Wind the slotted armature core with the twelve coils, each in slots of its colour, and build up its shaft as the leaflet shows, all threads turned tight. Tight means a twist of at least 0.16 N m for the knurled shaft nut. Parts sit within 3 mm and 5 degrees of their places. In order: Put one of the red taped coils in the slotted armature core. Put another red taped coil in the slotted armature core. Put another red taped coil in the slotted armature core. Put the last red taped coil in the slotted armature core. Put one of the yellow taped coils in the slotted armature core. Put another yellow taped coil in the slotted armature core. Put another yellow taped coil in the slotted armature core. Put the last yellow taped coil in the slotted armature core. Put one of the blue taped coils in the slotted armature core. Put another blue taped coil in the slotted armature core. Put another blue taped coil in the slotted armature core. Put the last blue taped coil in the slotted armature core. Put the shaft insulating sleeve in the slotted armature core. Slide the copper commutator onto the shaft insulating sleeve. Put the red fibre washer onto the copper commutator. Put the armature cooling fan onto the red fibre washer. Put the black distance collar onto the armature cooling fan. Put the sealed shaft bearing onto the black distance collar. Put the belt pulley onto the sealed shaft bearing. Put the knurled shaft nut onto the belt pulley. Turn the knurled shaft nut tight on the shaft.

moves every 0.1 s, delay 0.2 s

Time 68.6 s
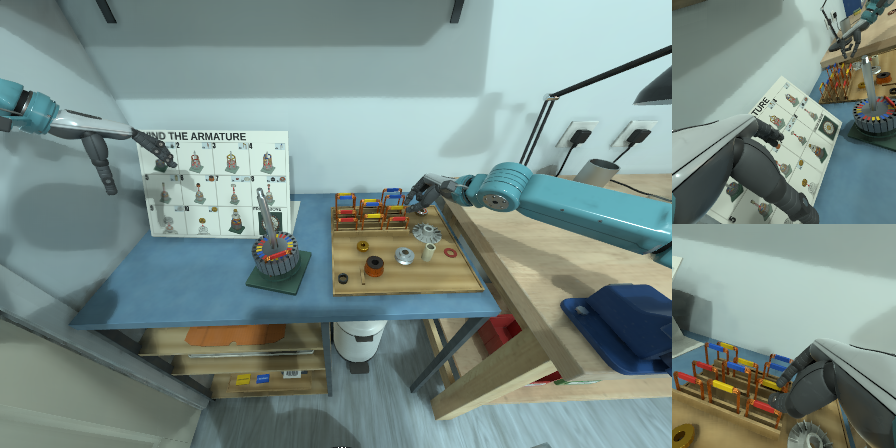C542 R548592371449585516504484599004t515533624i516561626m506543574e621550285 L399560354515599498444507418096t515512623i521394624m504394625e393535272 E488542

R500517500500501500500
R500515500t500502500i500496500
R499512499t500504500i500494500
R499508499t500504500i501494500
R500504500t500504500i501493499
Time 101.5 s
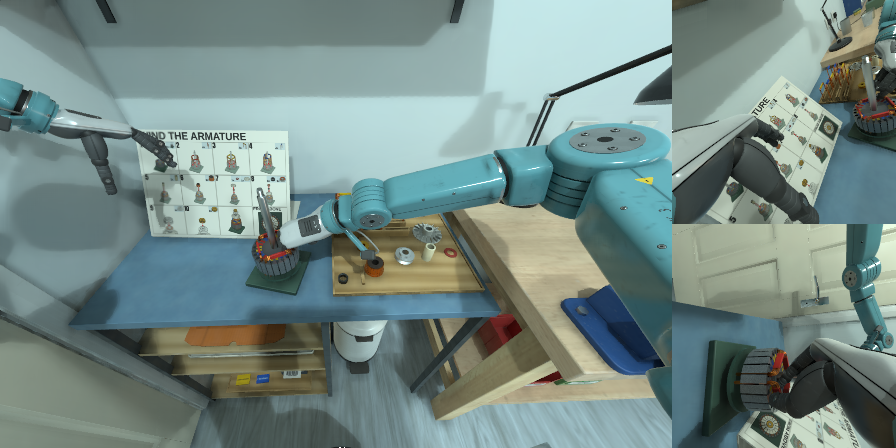C542 R474595340462577552411484458004t515533624i516559625m506545563e579535314 L399560354515599498443507418096t515512623i521394624m504394625e393535272 E488542

R500498500t500501500m500499507
R501496500t500500501m500499505
R502492501500501499500t500499500m500498505
R506489503499502499500m500500505
R511486505497505499500m500500505
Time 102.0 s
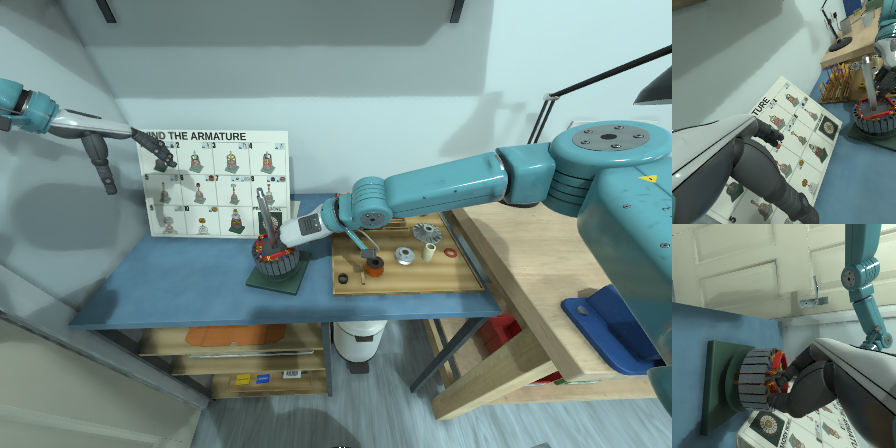C542 R474593340463577552410484458004t515533625i516561626m506544568e579535314 L399560354515599498443507418096t515512623i521394624m504394625e393535272 E488542

R518486507495508498500m500501504
R525487510494512498500
R529489513492515498500
R530490515490517497500m500500501e518490491
R529492514489518498500e514491492
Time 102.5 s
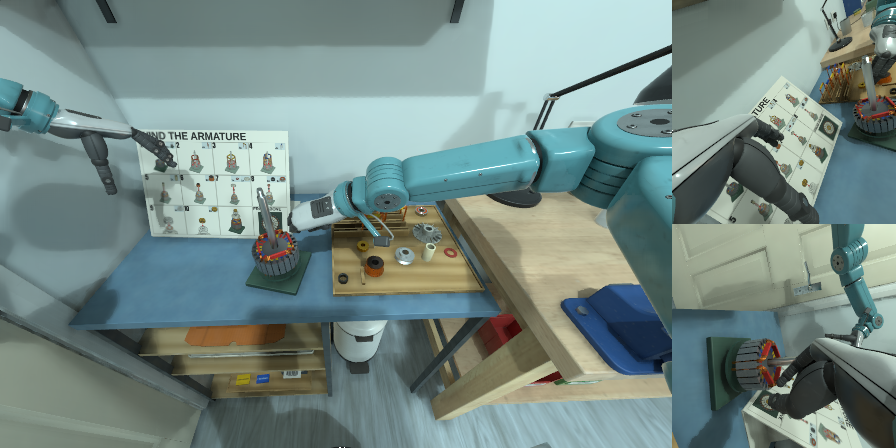C542 R484587344472582550405484473005t515532624i516561626m506544574e585530312 L399560354515599498443507418096t515512623i521394624m504394625e393535272 E488542

R527494514488520499500e512493493
R525496515487522499500
R521497515486524500500
R519498514486525502500
R520499514486526504500
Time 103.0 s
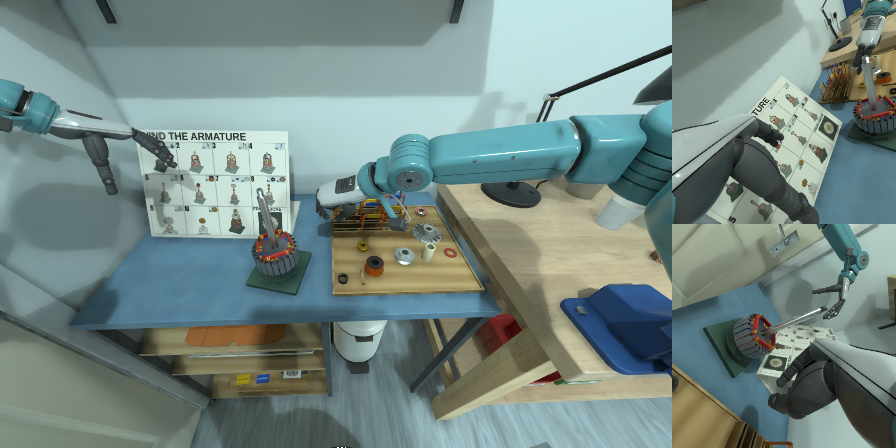C542 R499584352491592537402485512005t515532624i516561626m506544574e592526308 L399560354515599498443506418096t515512623i521394624m504394625e393535272 E488542

R520500514486526506500
R520501515486526507500e508501496
R520501515487526508500e509500495
R521500514489525509500
R522500513490525510500
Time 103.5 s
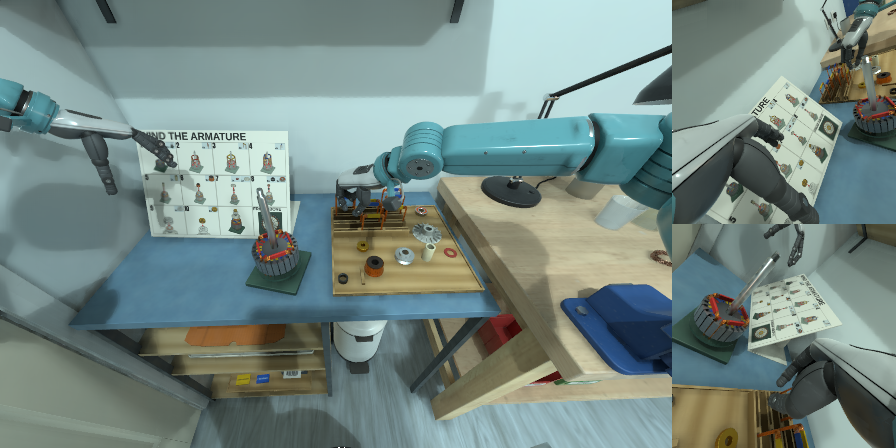C542 R509584358494599515421486559005t515532624i516561626m506544574e596527306 L399560354515599498443507418096t515512623i521394624m504394625e393535272 E488542

R522501513491526512500
R521501513492526513500
R522501512493526513500
R522501511494525514500e514507491
R521503511496525514500e512507492
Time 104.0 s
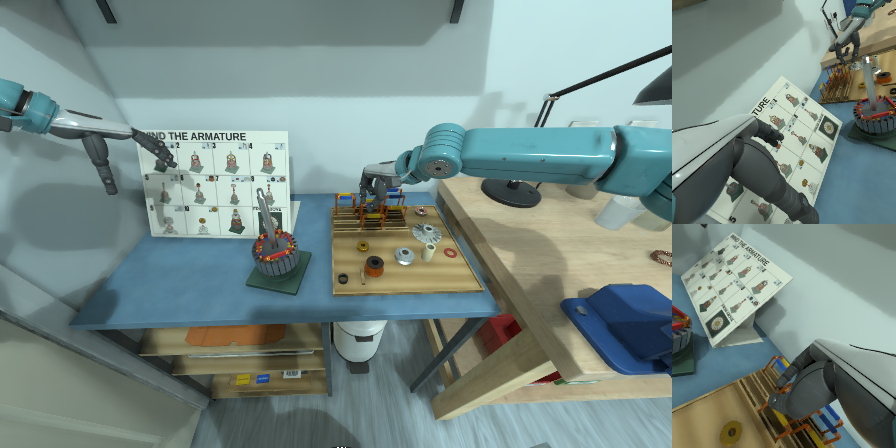C542 R520584365477597504460487591005t515532624i516561626m506544574e602530303 L399560354515599498444507418096t515512623i521394624m504394625e393535272 E488542

R518505509498522512500
R514507507499518510500
R510507505500512507500
R505507502500506504500
R502505501
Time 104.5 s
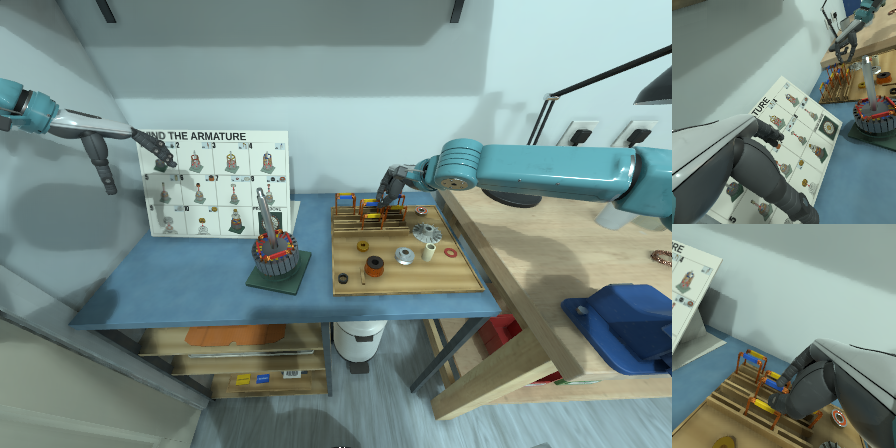C542 R529586370459591511500488599005t515532624i516561626m506544574e608535299 L399560354515599498443507418096t515512623i521394624m504394625e393535272 E488542

R500504501500501500500
R500502501500501500500
R500500500
hold
hold
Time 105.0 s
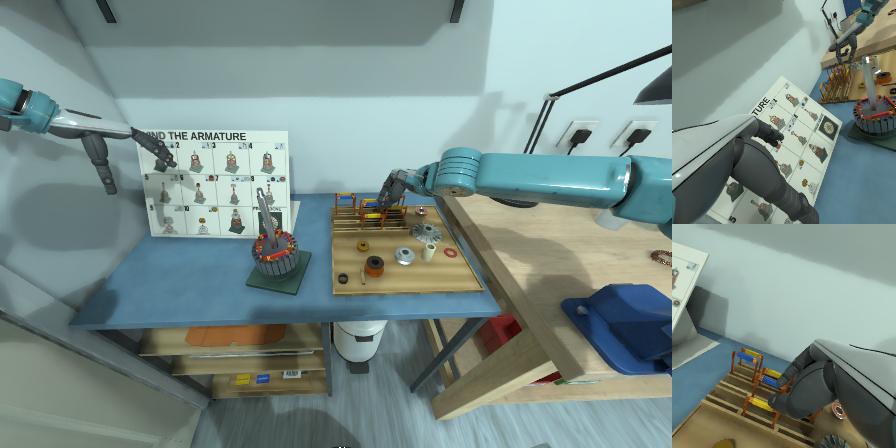C542 R530588371457590513505488599005t515532624i516561626m506544574e609537299 L399560354515599498444507418096t515512623i521394624m504394625e393535272 E488542

hold
R500503500
R500506500
R500511499
R500515499
R500517499
R500516500t500502500i500497500
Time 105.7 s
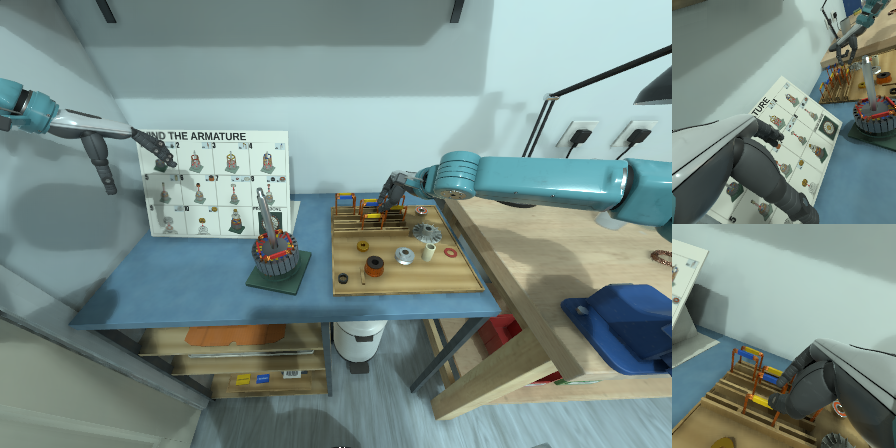C542 R530591371457590513504488599005t515532624i516561626m506544574e609538299 L399560354515599498444507418096t515512623i521394624m504394625e393535272 E488542

R500512500t500504500i500495500
R500508500t500504500i500495500
R500504500t500504500i501494500
Rt500504500i501494500
Rt500504500
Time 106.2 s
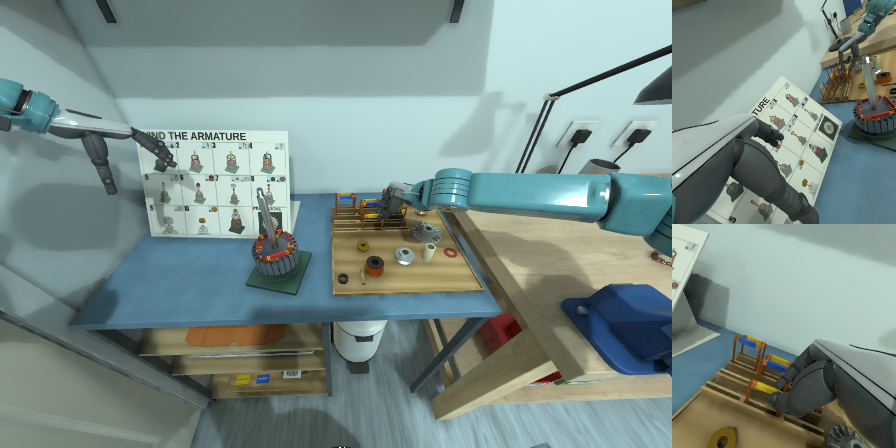C542 R530598370457590513504488599000t515535624i516557626m506544574e609541300 L399560354515599498443506418096t515512623i521394624m504394625e393535272 E488542

Rt500501500i500497499
R500498500t501504498i501494497m500500499
R500495500t501508497i502490496m500500497
R500490500t501511496i502489496
R500486500i502490497m500500497e501490499
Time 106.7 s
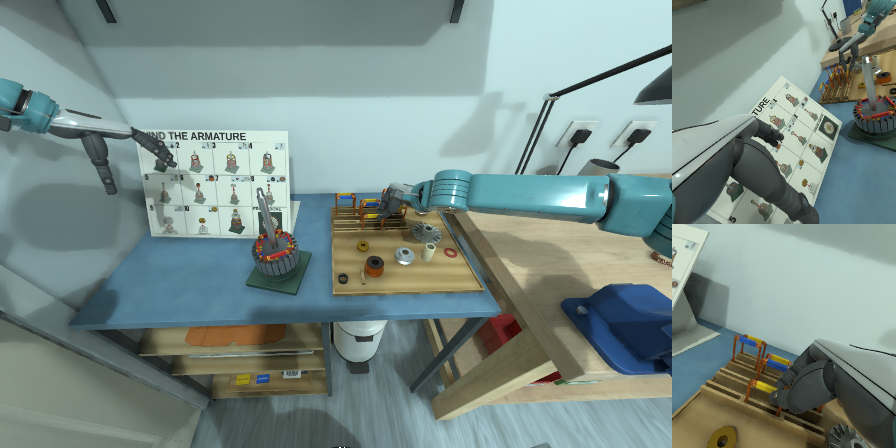C542 R530598370457590512504488599000t515537625i516553626m506544574e608542300 L399560354515599498444507418096t515512623i521394624m504394625e393535272 E488542

R500482500t501510497m500500497
R499480500m500500497
R500482500i501490496m500500497
R500487500
R500493500m500500497
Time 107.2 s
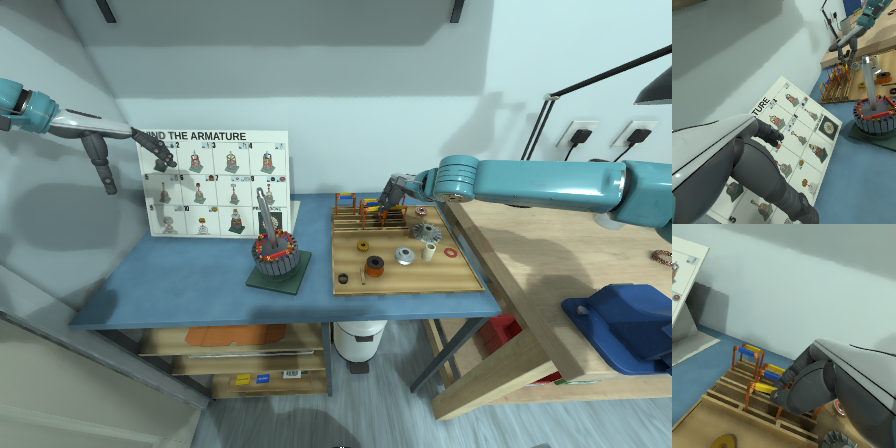C542 R530590370457590513504488599000t515538624i518552626m506544569e609537299 L399559354515599498443507418096t515512623i521394624m504394625e393535272 E488542

hold
hold
R498497499500499500500t502509497i501491496m500500497
R495493497500497500500
R486488492499494501500t502508497i501492497m500501498
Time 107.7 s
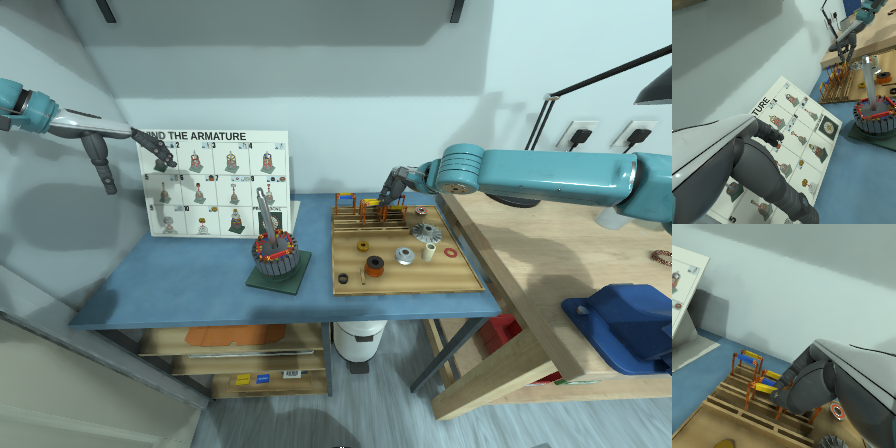C542 R530587370457590513504488599000t515538624i517552626m506544566e609536299 L399559354515599498444507418096t515512623i521394624m504394625e393535272 E488542

R476486487499490501500m500501499
R464484481499484500500t501507498i501493498e488488508
R455483476498480500500e485486510
R450483473498478501500e480489513
R448485471498477501500e477490514
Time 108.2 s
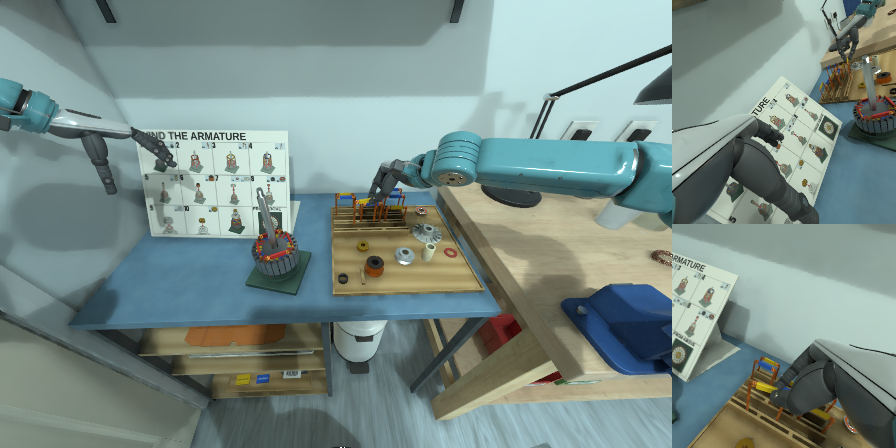C542 R520581365456589505489489599000t515538624i516553625m507545563e607533300 L399560354515599498444506418096t515512623i521394624m504394625e393535272 E488542

R447485471498477500500t502507498e473490515
R447485471498477500500e469493516
R449488473497478500500e466496516
R454491475497479500500e467499514
R463496480498483501500
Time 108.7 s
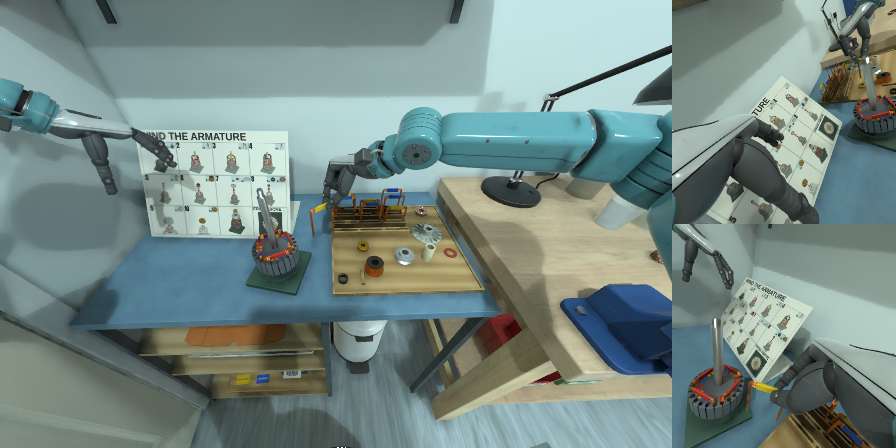C542 R493573349458589483450493586000t515538624i516553626m507545563e593528308 L399560355515599498444507418096t515512623i521394624m504394625e393535272 E488542

R473501485499488501500
R485505492500493500500
R493506497
hold
R500502499
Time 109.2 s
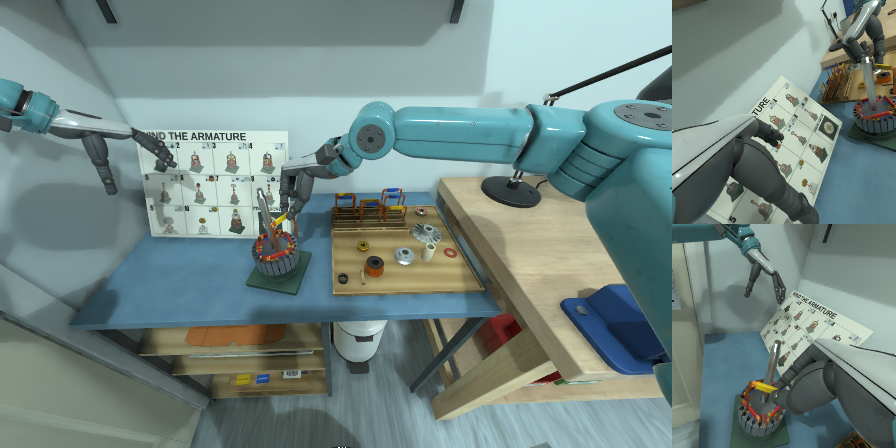C542 R476571338465589470429495570000t515538624i516553626m507545563e580529313 L399560354515599498444506418096t515512623i521394624m504394625e393535272 E488542

hold
hold
hold
R500501500500497501500
R500502499500495502500
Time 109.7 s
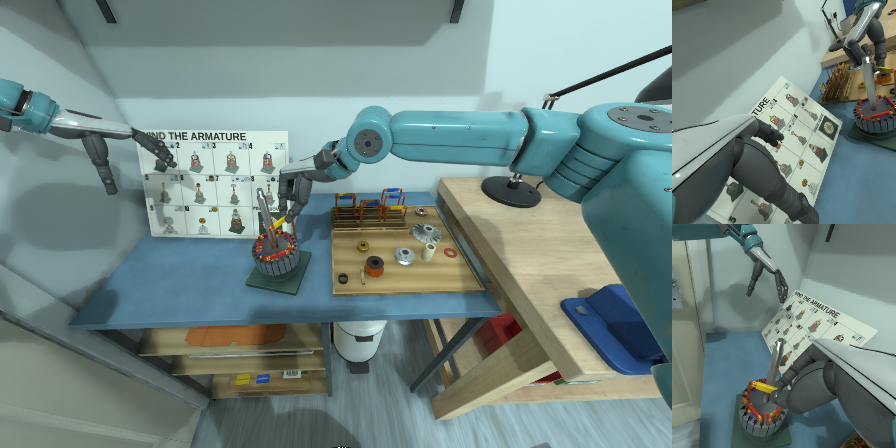C542 R475572338465589470429495570000t515538624i516553626m507545563e579530314 L399560354515599498443507418096t515512623i521394624m504394625e393535272 E488542

R500504500499496502500
R500505500
R499507500
R498507501
R497507502
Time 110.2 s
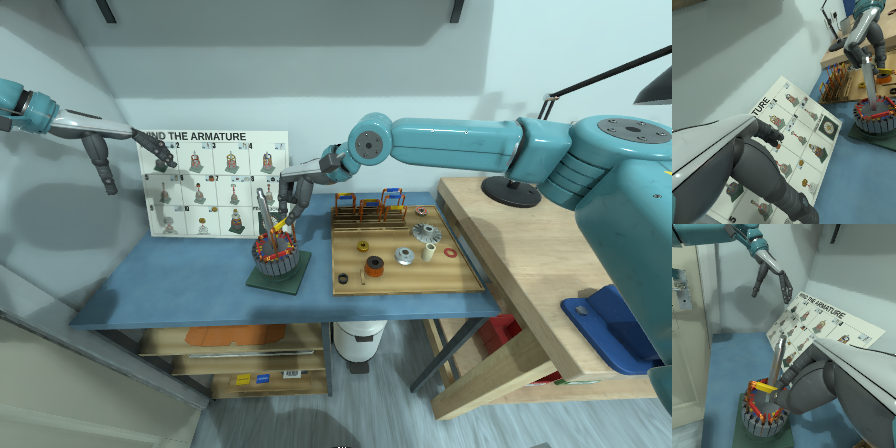C542 R475574338464588468425494566000t515538624i516553626m507545563e579533314 L399560354515599498444506418096t515512623i521394624m504394625e393535272 E488542

R497505502
R498504501
R499504501
R500505501
R500505500
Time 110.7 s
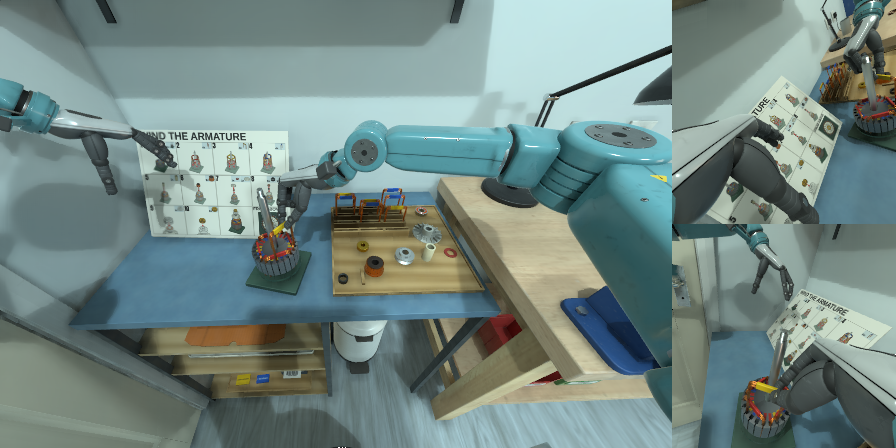C542 R474577338464588467425494566000t515538624i516553626m507545563e578534315 L399560354515599498444507418096t515512623i521394624m504394625e393535272 E488542

R500504500
hold
hold
hold
R500504500
R500509500e500500500
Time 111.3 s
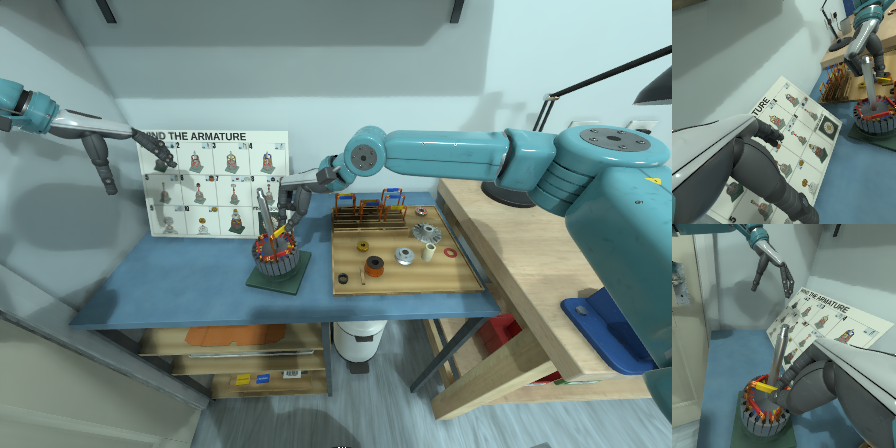C542 R474579339464588468425494566000t515538624i516553626m507545563e578536315 L399560354515599498444507418096t515512623i521394624m504394625e393535272 E488542

R500516500
R500521500
R500522500
R500519500
R500513500
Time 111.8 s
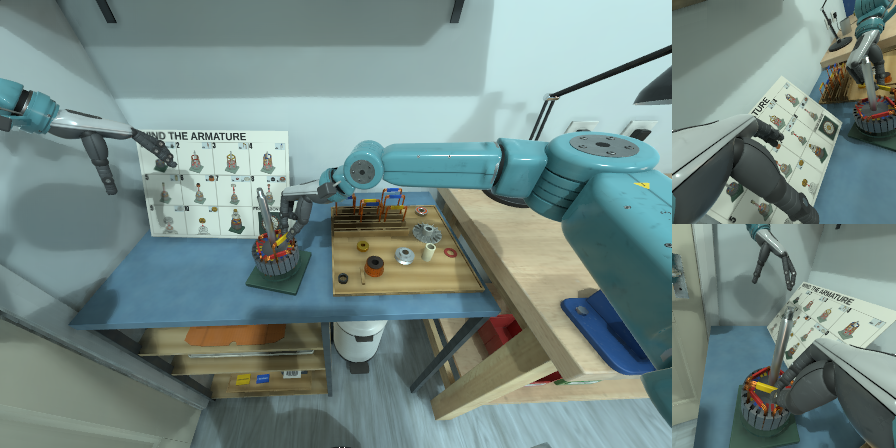C542 R474586339464588468425494566000t515538624i516553626m507545563e578538315 L399560354515599498443506418096t515512623i521394624m504394625e393535272 E488542

R500507500
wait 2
R500500500
hold
Rt501506498i501495498
Rt500502499i500498499
Rt500499500i500501500
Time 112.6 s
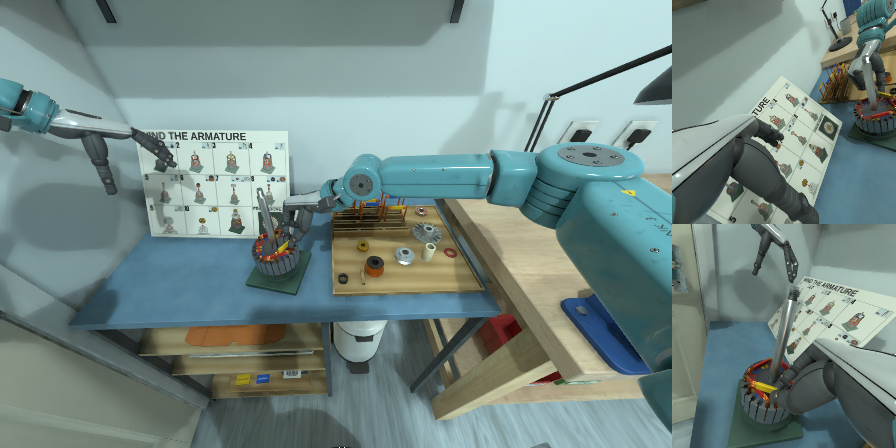C542 R474591339464588468425494566000t515538624i516553626m507545563e577541315 L399560354515599498444507418096t515512623i521394624m504394625e393535272 E488542

Rt500498500i500501500
Rt500498500i500502500
Rt501498500i500502500
Rt500496500i499506500m500500502
Ri499506500m500500504
Rt500499500i499505500m500499504
Rm500499507
Rm500500504
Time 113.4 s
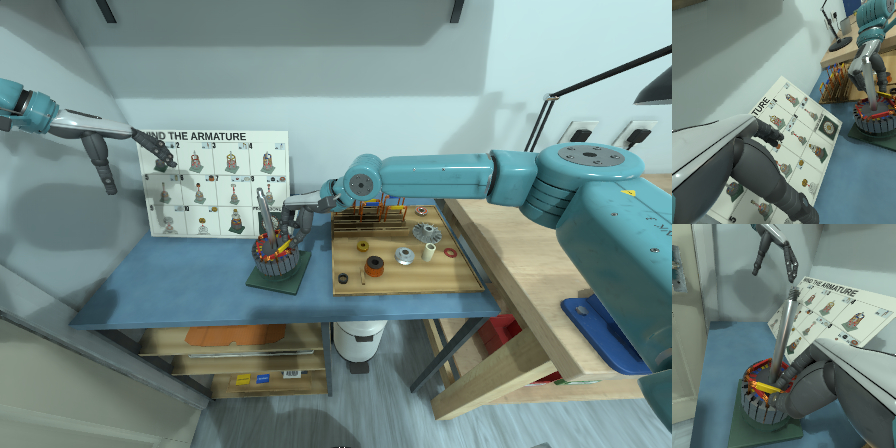C542 R474591339464588468425494566004t515533624i516558625m507545565e577541315 L399560354515599498444507418096t515512623i521394624m504394625e393535272 E488542

R500499499m500501504
R500497500m500500502
R501494501m500500502
R502491502
R506489505m499500502
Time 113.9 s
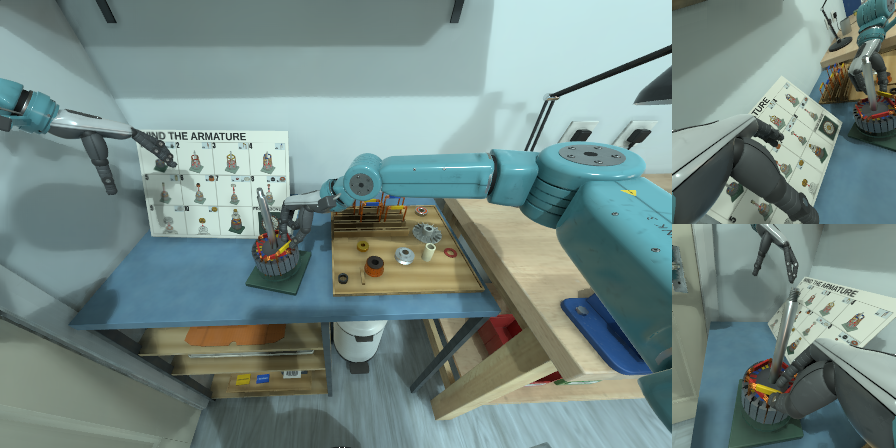C542 R474591339464588468425494566005t515533624i515561626m507544571e577541315 L399560354515599498443507418096t515512623i521394624m504394625e393535272 E488542

R512488510501501499500
R518488516502502498500
R523489521503505496500e511489496
R528493527505509493500e511482495
R531496530507513489500
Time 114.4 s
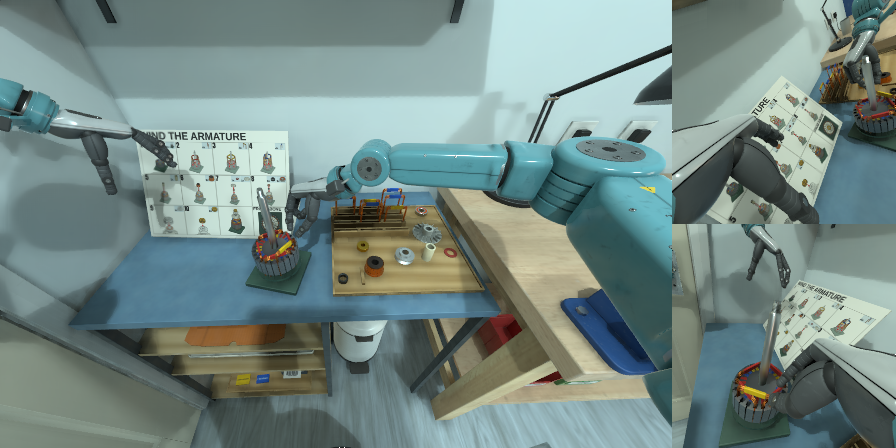C542 R478585343465588469426494567004t515533624i515561626m506544574e580539314 L399560354515599498443507418096t515512623i521394624m504394625e393535272 E488542

R532498532509518486500
R531500533510520483500
R531500534510521481500
R531500535508522479500
R531501536507522479500
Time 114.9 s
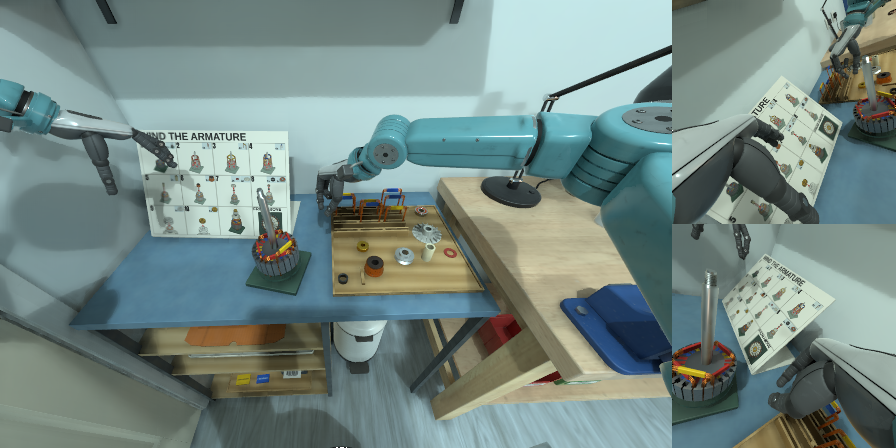C542 R495584360479597489445497583004t515533624i515561626m506544574e583528312 L399560355515599498444507418096t515512623i521394624m504394625e393535272 E488542

R531502536505522479500e469487504
R530503536503521479500
R527504534502519479500
R522507528501516482500
R517509520500512487500
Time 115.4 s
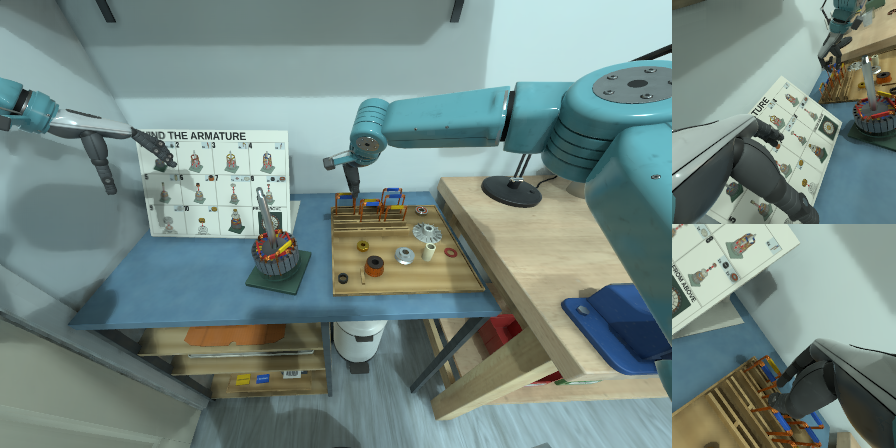C542 R513584379514599501481502598004t515533624i515561626m506544574e570521314 L399559354515599498443506418096t515512623i521394624m504394625e393535272 E488542

R510509512500507492500
R505507505500503496500
R502504502
R500503501500500499500
hold
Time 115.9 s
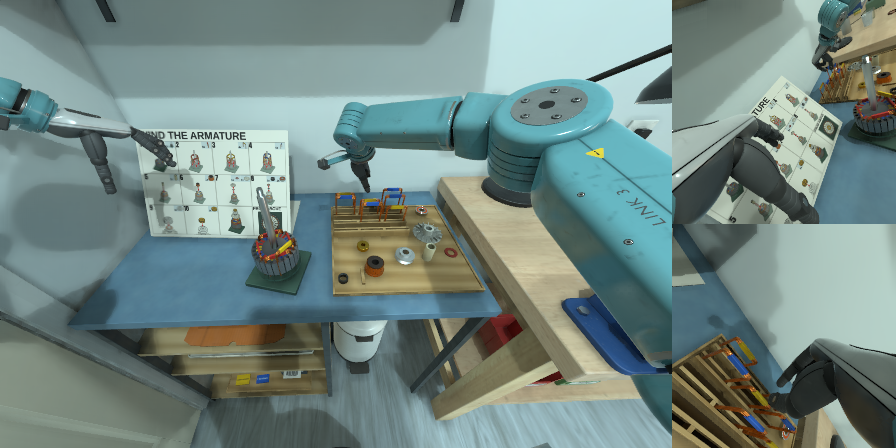C542 R522587388534594497501503600004t515533624i515561626m506544574e557526315 L399559354515599498444506418096t515512623i521394624m504394625e393535272 E488542

hold
hold
R500502500
R500506500
R500511499
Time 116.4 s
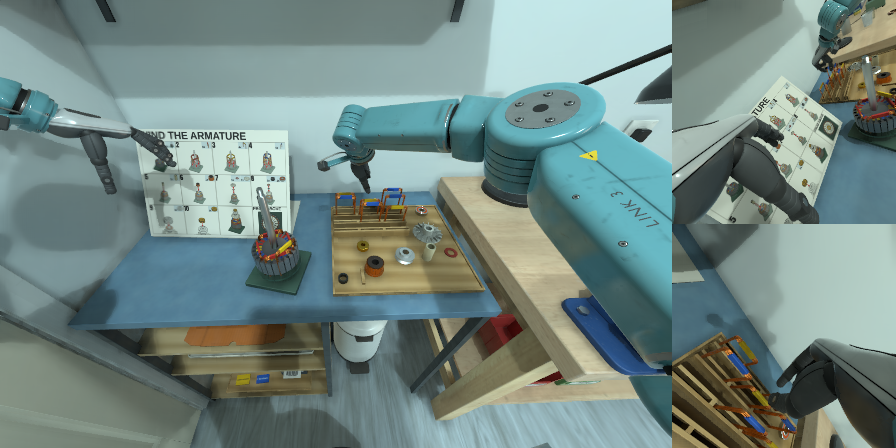C542 R522588389535594497501503600004t515533624i515561626m506544574e556526315 L399559354515599498444507418096t515512623i521394624m504394625e393535272 E488542

R501515499
R501516500
R500516500t500502500i501497500
R500512499501500500500t500504500i501495500
R500508499i501494500
